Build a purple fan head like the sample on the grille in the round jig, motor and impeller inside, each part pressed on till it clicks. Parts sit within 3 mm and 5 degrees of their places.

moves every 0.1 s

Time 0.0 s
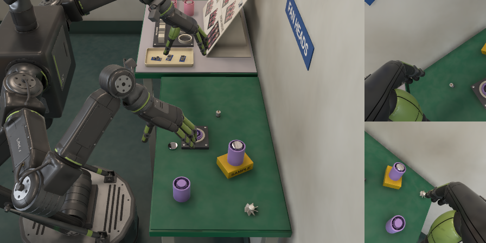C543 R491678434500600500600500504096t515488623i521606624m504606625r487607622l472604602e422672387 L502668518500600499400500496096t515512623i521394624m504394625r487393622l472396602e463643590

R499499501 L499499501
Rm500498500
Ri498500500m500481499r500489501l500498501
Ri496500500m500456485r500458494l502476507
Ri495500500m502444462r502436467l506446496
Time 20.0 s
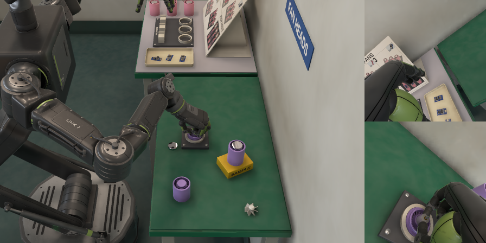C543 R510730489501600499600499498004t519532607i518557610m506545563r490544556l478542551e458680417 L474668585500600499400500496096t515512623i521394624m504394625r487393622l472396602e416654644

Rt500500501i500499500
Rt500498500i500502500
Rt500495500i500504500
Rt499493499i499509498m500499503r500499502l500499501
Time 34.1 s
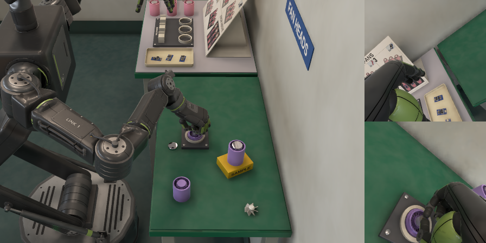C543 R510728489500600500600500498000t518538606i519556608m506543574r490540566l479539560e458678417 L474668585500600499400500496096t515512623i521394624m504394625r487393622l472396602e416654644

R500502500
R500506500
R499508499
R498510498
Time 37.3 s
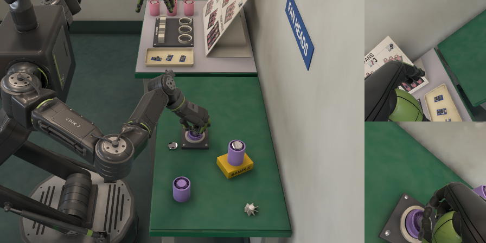C543 R510728490500600500600500498000t517540605i520554607m507545563r490543556l478542551e458678417 L474668585500600499400500496096t515512623i521394624m504394625r487393622l472396602e416654644

Ri500496497
R498500499
R498502499
R498503499
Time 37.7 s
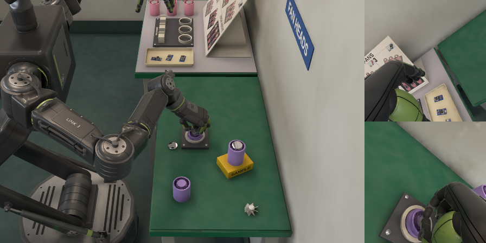C543 R510728490500600500600500498000t517540606i519554607m507545563r490543556l478542551e458679417 L474668585500600499400500496096t515512623i521394624m504394625r487393622l472396602e416654644

hold
Rt501505497i501494497
Rt501507497i501493496
Rt501507496
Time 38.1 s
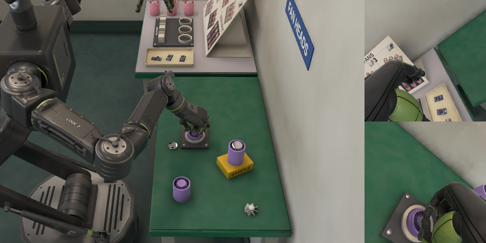C543 R510729490500600500600500498000t517540605i519554607m507545563r490543556l478542551e458679417 L474668586500600499400500496096t515512623i521394624m504394625r487393622l472396602e416654644

Rt501504498i501496498
R499501498t500499500i500501500
Rt500497500i500503500
Rt500495500i499505500
R500492498t499488501i498513501m500499503r500498502l500499502
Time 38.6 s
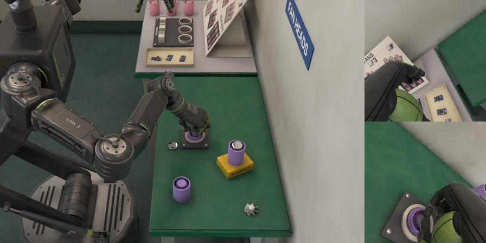C543 R510729489500600500600500498000t517537605i519556606m507545563r490543556l478542551e458679417 L474668585500600499400500496096t515512623i521394624m504394625r487393622l472396602e416654644

R500479499t500487501i498516501m500499507r500498504l501498503
R501468498i499511501m500499508r500498507l501498506
R502464495i499504500m500500506l500499503
R506464486t500499500i500499500m500500505r500500503
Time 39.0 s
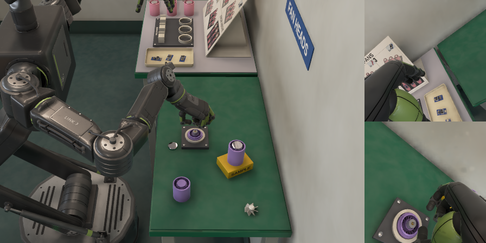C543 R511718488500600500600500498017t517525606i517570608m507543571r490541562l478540556e458673416 L474668585500600499400500496096t515512623i521394624m504394625r487393622l472396602e416654644

R511467476r500500502l500500502
R517475466r500500502
R522485458
R524493453r500500502l501500502
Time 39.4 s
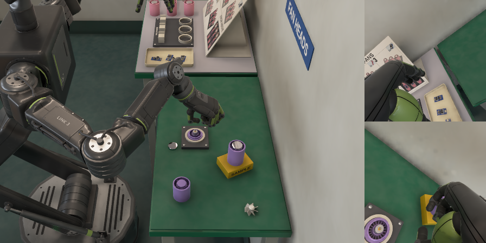C543 R518707475500600499600500498016t517525606i517569607m507543574r490541565l478540558e454668409 L474668585500600499400500496096t515512623i521394624m504394625r487393622l472396602e416654644

R525497451
R525499450r500499501
R525499451
R525498451
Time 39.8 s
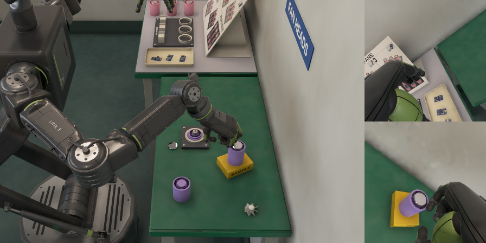C543 R529707454499600500600501498016t517525606i517569607m507543574r490540566l479540559e448668403 L474668585500600499400500496096t515512623i521394624m504394625r487393622l472396602e416654644

R525498451l500499500
R525499451
R525500452
R524505453
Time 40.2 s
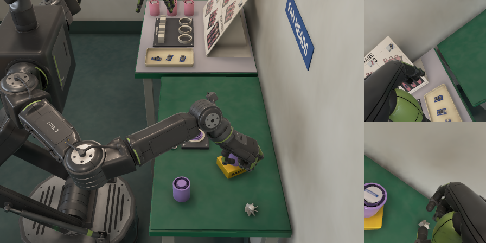C543 R541707433499600500600501498016t517525606i517569607m507543574r490540566l478539559e447668402 L474668585500600499400500496096t515512623i521394624m504394625r487393622l472396602e416654644

R522513457
R517525466
R510536479
R505538489
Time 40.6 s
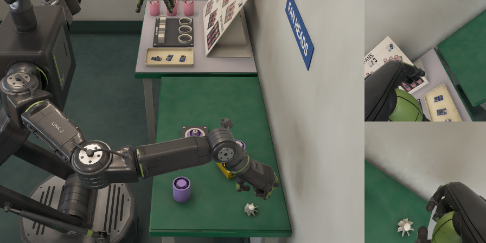C543 R549717419499600500600501498016t517525606i517569607m507543574r490540566l478539559e450672405 L474668585500600499400500496096t515512623i521394624m504394625r487393622l472396602e416654644

R501530496
R499518500
R499507501
hold
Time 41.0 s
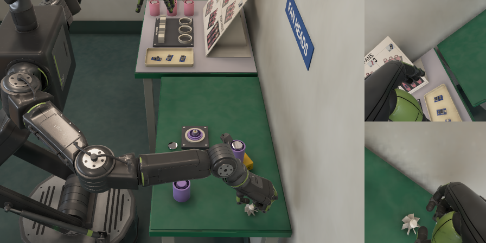C543 R549726417500600500600500498016t517525606i517569607m507543574r490540566l478539559e450676406 L474668585500600499400500496096t515512623i521394624m504394625r487393622l472396602e416654644

hold
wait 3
R498498501
hold
R499499501
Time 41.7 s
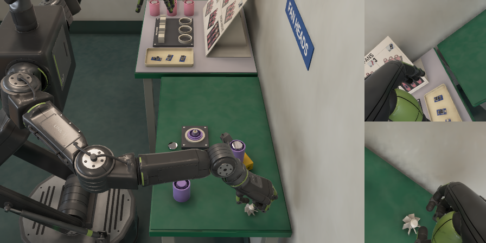C543 R549726418500600500600500498016t517525606i517569607m507543574r490540566l478539559e450676406 L474668585500600499400500496096t515512623i521394624m504394625r487393622l472396602e416654644

hold
hold
R498503501
R497508503
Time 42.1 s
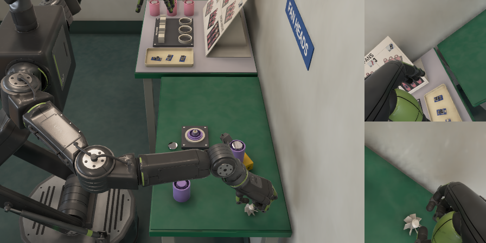C543 R549728418500600500600500498016t517525606i517569607m507543574r490540566l478539559e450676406 L474668585500600499400500496096t515512623i521394624m504394625r487393622l472396602e416654644

R498510502
R499510501
R499510500
R499509500
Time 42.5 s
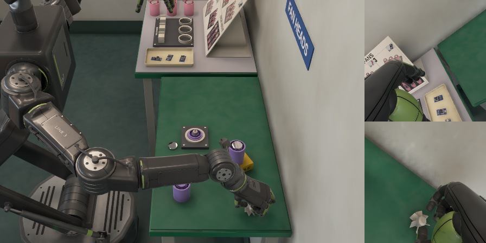C543 R549733419500600500600500498016t517525606i517569607m507543574r490540566l478539559e449678406 L474668585500600499400500496096t515512623i521394624m504394625r487393622l472396602e416654644

R499505500
hold
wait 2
R499499500t501505500i501495500
R499500499
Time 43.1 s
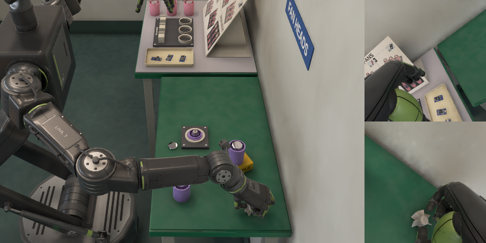C543 R549734419500600500600500498015t517526606i517568608m507543574r490540566l478539559e449679406 L474668585500600499400500496096t515512623i521394624m504394625r487393622l472396602e416654644

hold
Ri500495500
Rt500501500i500495500
Rt499497500
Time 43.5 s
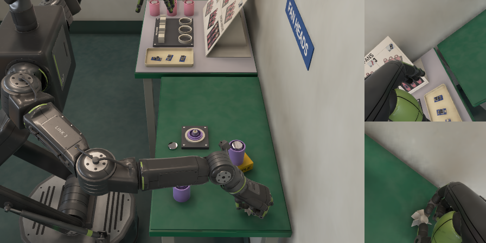C543 R549734418500600500600500498007t518530606i518562608m507543574r490540566l478539559e449679406 L474668585500600499400500496096t515512623i521394624m504394625r487393622l472396602e416654644

Ri501495500
Rt500496500i501495500
Rt500498500
Ri500495500
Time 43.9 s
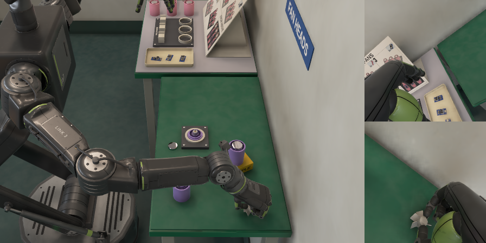C543 R549734418500600500600500498008t517527606i519556608m507543574r490540566l478539559e449679406 L474668585500600499400500496096t515512623i521394624m504394625r487393622l472396602e416654644

Ri500495500
Ri499500500
Rt500504499i500499498r500501499
R499496500t501505499i501498498m500500498r500501498l501501498
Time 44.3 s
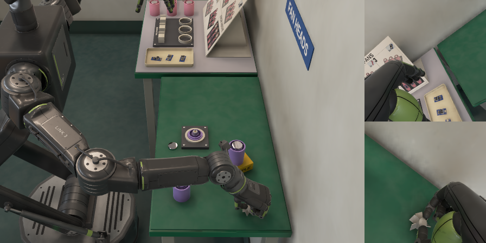C543 R549734418500600500600500498007t517527606i519554607m507543574r490540566l478539559e449679406 L474668585500600499400500496096t515512623i521394624m504394625r487393622l472396602e416654644

R499485500t501505499i501496498m500500497r500500497
R499474501t500505498i501494497r500500497l501500497
R499467502t500505497i501493496m500500497r500500497l500500498
R498465504501499500500i501492496m500500497r500500497l500500498
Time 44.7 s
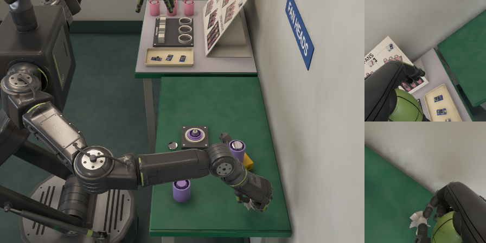C543 R549725419500600500600500498004t518530607i519555608m507543571r490540562l479539556e449675405 L474668585500600499400500496096t515512623i521394624m504394625r487393622l472396602e416654644

R495463508t500505496i502491495m500500497r500500497l500500498
R492464513500500500500
R489467519t499506496i502490494m500500497r500501497l501501498
R486471527
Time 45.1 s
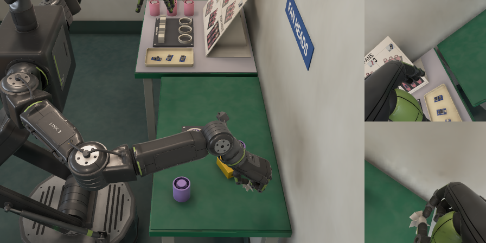C543 R546710424500600500600500498004t519531607i519556609m507544567r490540559l479540554e448670403 L474668585500600499400500496096t515512623i521394624m504394625r487393622l472396602e416654644

R482478534m500500497r500501498l500501498
R479485540
R476492544500500501500m500501498r500501498l500501498
R476495546
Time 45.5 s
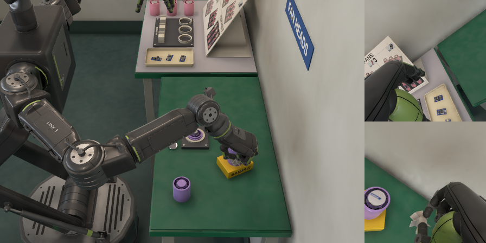C543 R537704440500600500600500498004t518531608i518556609m507544564r490541557l478541552e447667402 L474668585500600499400500496096t515512623i521394624m504394625r487393622l472396602e416654644

R476497546
R475498547m500501499r499501499
R475498546
R475498546
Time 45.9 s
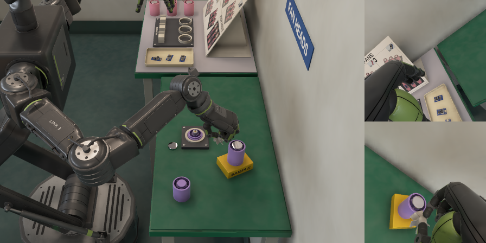C543 R526703460500600500600500498004t518531608i518556609m507545563r490542556l479541551e450667405 L474668585500600499400500496096t515512623i521394624m504394625r487393622l472396602e416654644

R476498546500500501500
R476499546
R476503545
R477510541
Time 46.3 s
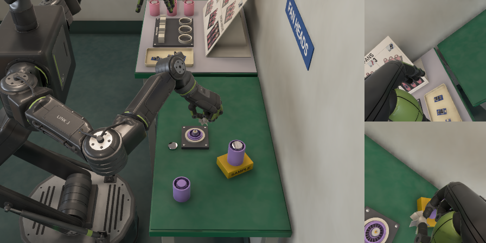C543 R516703480499600500600501498004t518531608i518556609m507545563r490542556l478542551e456667412 L474668585500600499400500496096t515512623i521394624m504394625r487393622l472396602e416654644

R482522531
R489530519
R495529509
R498522502t498505495r500501500
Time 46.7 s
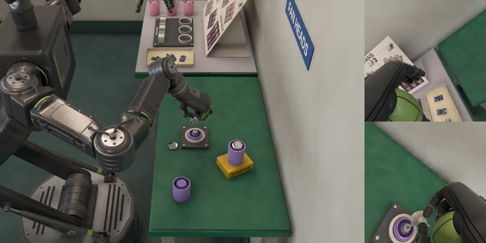C543 R511715490499600500600501498004t518531608i518556609m507545563r490542556l478542551e459672418 L474668585500600499400500496096t515512623i521394624m504394625r487393622l472396602e416654644

R499511499
R499502499
hold
hold
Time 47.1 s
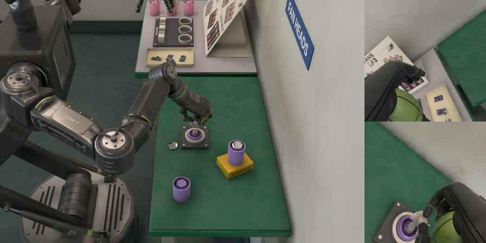C543 R511718490499600500600501498004t517531608i518556609m507545563r490543556l478542551e459674418 L474668585500600499400500496096t515512623i521394624m504394625r487393622l472396602e416654644

hold
hold
R499499498
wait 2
R499505498
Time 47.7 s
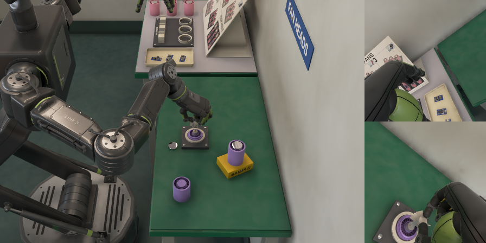C543 R511718489499600500600501498004t517531608i518556609m507545563r490543556l478542551e459674417 L474668585500600499400500496096t515512623i521394624m504394625r487393622l472396602e416654644

R499511497
R499512497
R499509498
R499506499
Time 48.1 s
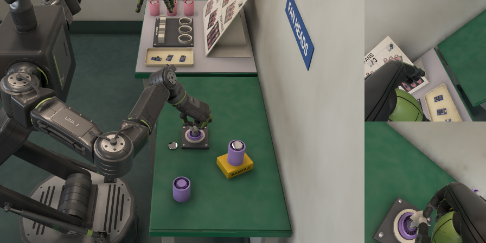C543 R511722489499600500600501498004t517531608i518556609m507545563r490543556l478542551e458676417 L474668585500600499400500496096t515512623i521394624m504394625r487393622l472396602e416654644

R499505499
R499505499500500500500
Rt499505496i503487493
hold
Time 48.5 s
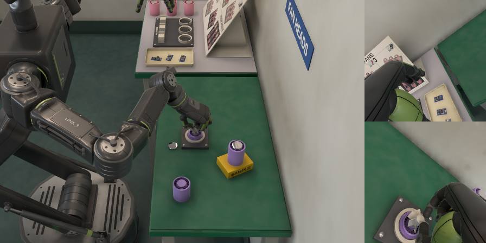C543 R511724489499600500600501498003t517532607i518556609m507545563r490543556l478542551e458677417 L474668585500600499400500496096t515512623i521394624m504394625r487393622l472396602e416654644

hold
R499503500t500511493i504482488m500499501l500500501
R499507500t501518488i506477481
R499510500t502519487i506476480
